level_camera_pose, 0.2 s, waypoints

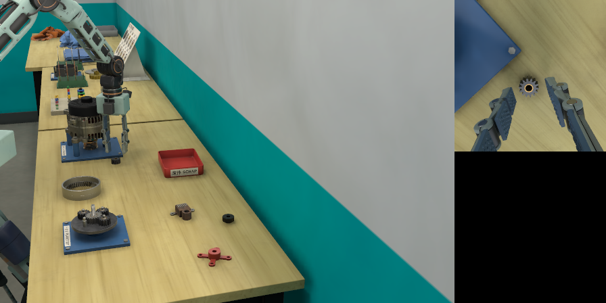R -375 646 1787, 1 100 0, 98 -1 -18, 46. Base. Camera 1486, 0 35 94, 100 -1 0
R406662697501600500598499482046 B500500500

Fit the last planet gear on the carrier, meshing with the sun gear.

R406662696501600500598500480046
